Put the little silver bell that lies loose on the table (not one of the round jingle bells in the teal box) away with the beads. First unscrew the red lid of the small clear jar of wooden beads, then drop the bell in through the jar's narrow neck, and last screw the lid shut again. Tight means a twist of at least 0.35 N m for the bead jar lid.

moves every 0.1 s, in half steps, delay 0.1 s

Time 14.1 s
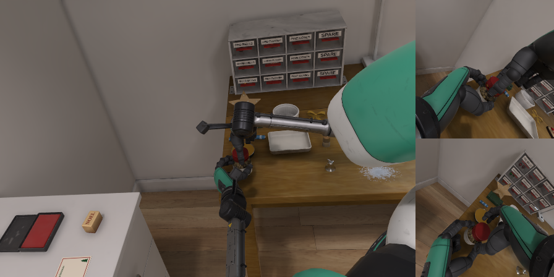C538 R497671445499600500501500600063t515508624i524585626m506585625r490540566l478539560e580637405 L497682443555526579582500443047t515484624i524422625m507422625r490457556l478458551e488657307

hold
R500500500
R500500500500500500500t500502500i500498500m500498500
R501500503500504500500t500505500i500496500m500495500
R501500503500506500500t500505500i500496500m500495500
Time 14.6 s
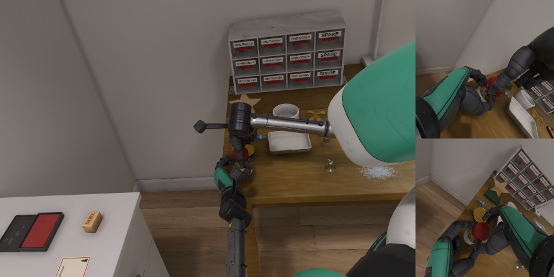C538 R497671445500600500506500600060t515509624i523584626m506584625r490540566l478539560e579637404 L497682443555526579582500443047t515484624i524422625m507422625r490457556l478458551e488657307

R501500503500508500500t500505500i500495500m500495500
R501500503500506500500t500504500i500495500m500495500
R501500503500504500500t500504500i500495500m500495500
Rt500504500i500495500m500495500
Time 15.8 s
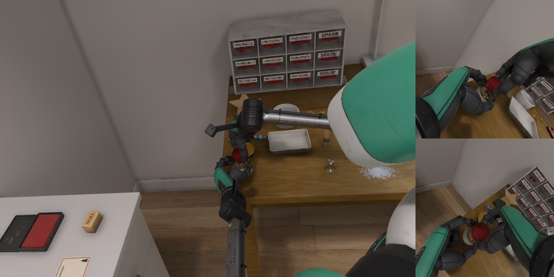C538 R497672446501600500468500595039t516517624i524572625m506570625r490540564l479539558e587636407 L496682443555526579582500443047t515484624i524422625m507422625r490457556l478458551e488657307

R499498497499392502500t503545483i497474492m499477491r500500497l501501497
R499498497499390502500r500500497
R501498498499392502500i496474491m500477490r500500497l500500498
R501498498499392502500m501477490r500501497l500500498
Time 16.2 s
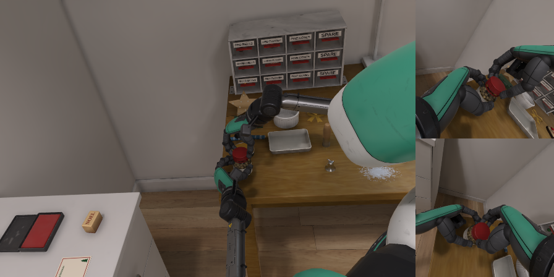C538 R497671446501600500413501548038t515518624i525572626m504570625r490540561l479540555e598633410 L497682443556526579582500443047t515484624i524422625m507422625r490457556l478458551e488657307

R500498500499392502500
R500498500499390502500
R501498498500390500500r500501498l500501499
R501498498500392500500
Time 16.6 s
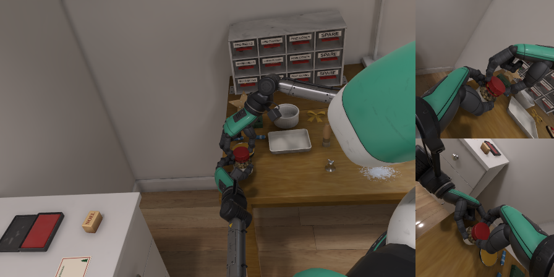C538 R497671446500600500403500476038t514518624i525571625m506570625r490541558l479540553e592629411 L497682443556526579582500442047t515484624i524422625m507422625r490457556l478458551e488658307

R501498498500406500500
R500496500500426500500t506545482r499501499l500501499
R500492500500458500500
R503488499501482498500
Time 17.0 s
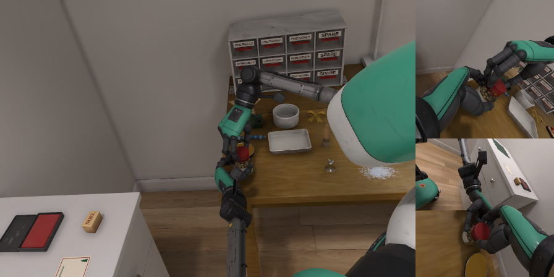C538 R497671445500600500433499426038t514518624i525571625m506570625r490542557l478541551e572620410 L497682443556526579582500442047t515484624i524422625m507422625r490457556l478458551e488657307

hold
R502496501
R500498500500502500500
hold
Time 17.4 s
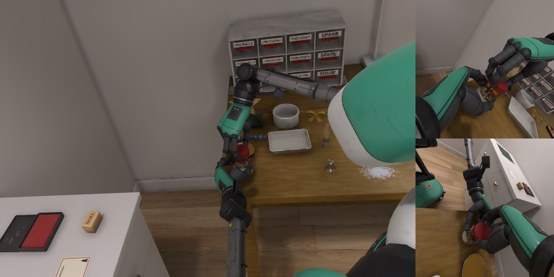C538 R497670445500600500436500423038t514518624i525571625m506570625r490542556l478542551e568618409 L497682443556526579582500442047t515484624i524422625m507422625r490457556l478458551e488657307

R502500501
R502492501
R502474501
R514462500500504500500t508545482i495474491r500501499
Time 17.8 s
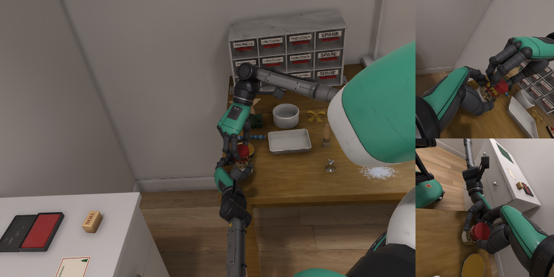C538 R497669445500600500436500424038t514518624i525571625m506570625r490542556l478542551e569618409 L497682443555526579582500443047t515484624i524422625m507422625r490457556l478458551e488657307

R543464498500512500500
R577480494500522500500e626536528
R602496492500528500500
R613516490497534501500
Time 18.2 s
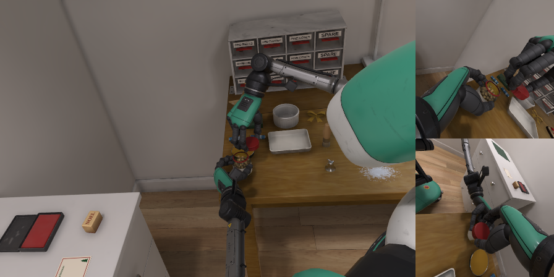C538 R507663445500600501428501430038t519517625i523571625m505569625r490543556l478542551e583621413 L496682443556526579582500443047t516484624i524422625m507422625r490457556l478458551e488657307

R610538490497538501500t501546482m500479491
R590560491497538501500
R562584494498536499500
R537594496497532501500
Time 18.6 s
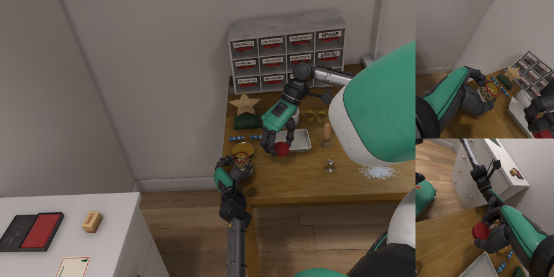C538 R527671443500600501413500451038t518517625i523571625m505568625r490543556l478542551e612627411 L497682443556526579582500443047t516484624i524422625m507422625r490457556l478458551e488657307

R521586497497526501500t500546482
R510566500500518500500
R504546501
R501530498500502500500
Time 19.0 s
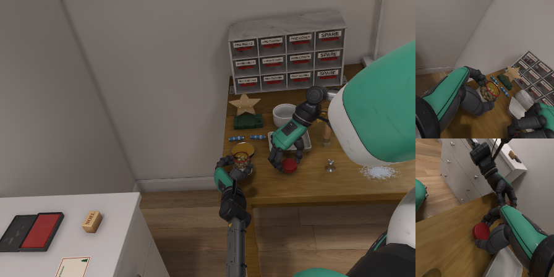C538 R531688442500600500406500466038t516517624i523571625m505569625r490543556l478542551e620633406 L497682443556526579582500443047t516484624i524422625m507422625r490457556l478458551e488657307

hold
hold
hold
hold
R500498500t501538488i498479494m501482493
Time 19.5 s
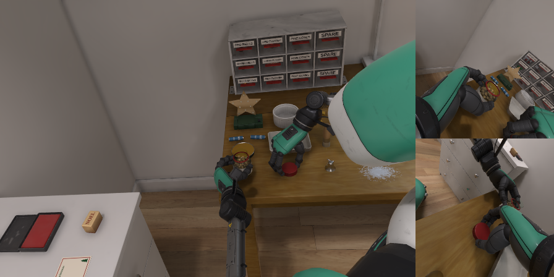C538 R531690442500600500406500466038t516517624i523571625m505569625r490543556l478542551e620633406 L497682443555526579582500443047t516484624i524422625m507422625r490457556l478458551e488657307

R500496500t500515498i499492499m501493498
Rt500499500i500501500m499500500
R500496500m500501500
R500496500t500499500i499502500m500502500
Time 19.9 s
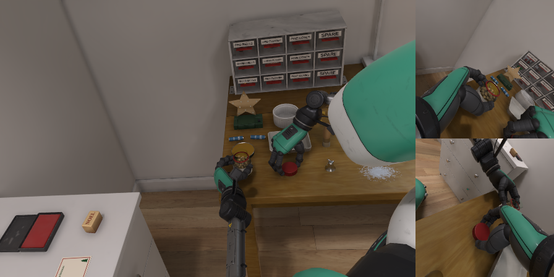C538 R531689442500600500406500466041t515515625i524572626m504570626r490543556l478542551e620633406 L497682443556526579582500443047t516484624i524422625m507422625r490457556l478458551e488657307

R500492500t500499500i499502500m500502500
R502482501500502500500t500496500i500505500m500505500r500500501l500500501
R504466501t500494499i500510499m501510499r500498504l501498503e514480507
R509444501500502500500t500493500i501512500m501513500r500499503l501498505
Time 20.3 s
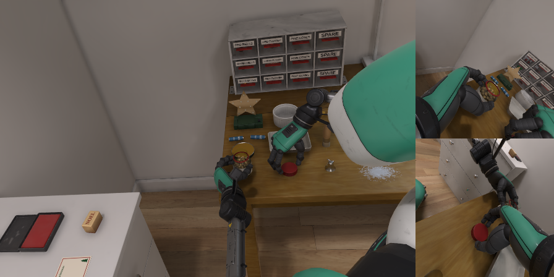C538 R531687442500600500406500466049t515512625i523577626m504575626r490543557l478541552e620633406 L497682443556526579582500443047t516484624i524422625m507422625r490457556l478458551e488657307

R512424501500504500500t500496500i501507500m501509500r500498506l500499504
R514408500t500499500m501504500r500500504l500500502
R520404499500504500500r500500504l500500502
R543414500500504500500r500500502
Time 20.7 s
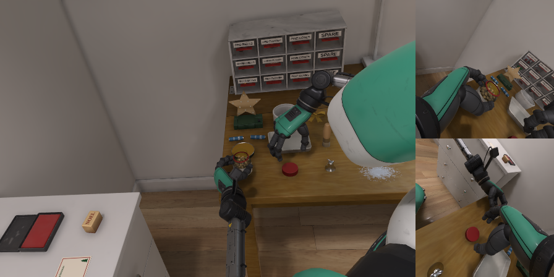C538 R533671442500600500405500468063t515507624i524586625m506585626r490541563l478540556e625627408 L497682443555526579582500443047t516484624i524422625m507422625r490457556l478458551e488657307

R570434500498506499500r500500502l500500502
R595466502498506499500
R604498500498506499500r500500502l501500501
R588530502r500499501l501500501
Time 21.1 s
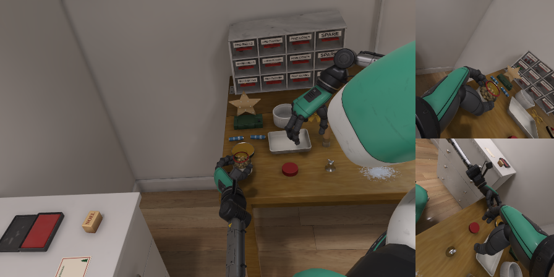C538 R548660442500600500404500472063t515508624i524586625m506585625r490541565l478540558e637617406 L497682443556526579582500443047t516484624i524422625m507422625r490457556l478458551e488657307

R565548501498502499500
R540550501498502499500
R526538501
R512520501500502500500
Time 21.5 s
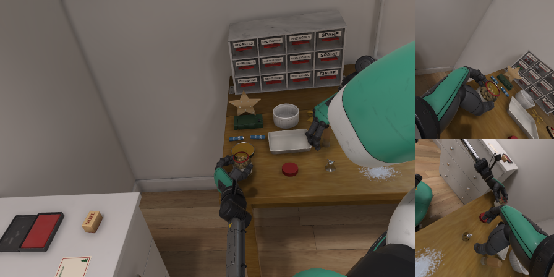C538 R560668442500600500403500474063t515508624i524586625m506585625r490540566l479540559e647608401 L497682443556526579582500443047t515484624i524422625m507422625r490457556l478458551e488657307

hold
hold
hold
R499512497t500505500i500495500m500495500
R498528496
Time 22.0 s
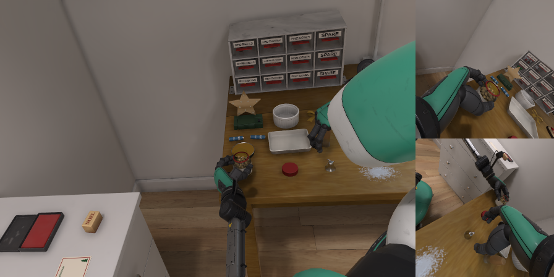C538 R561670442500600500403500475063t515508624i524586625m506585625r490540566l479540559e647608400 L497682443556526579582500443047t515484624i524422625m507422625r490457556l478458551e488657307

R499544494t500505500i500495500m500495500
R499550494t500505500i500495500m500495500
R499552494i500495500
R499548497t500504500
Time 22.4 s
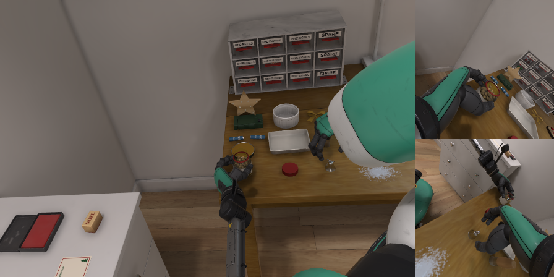C538 R561679441500600500403500474049t515514624i524579625m506578625r490540566l479540559e647611400 L497682443555526579582500443047t515484624i524422625m507422625r490457556l478458551e488657307

R500542500t500508499i499496499m500496499r500500499
R500532500t500501500i500499500m500499500r500500501
R500518500t500499500r500500501
hold
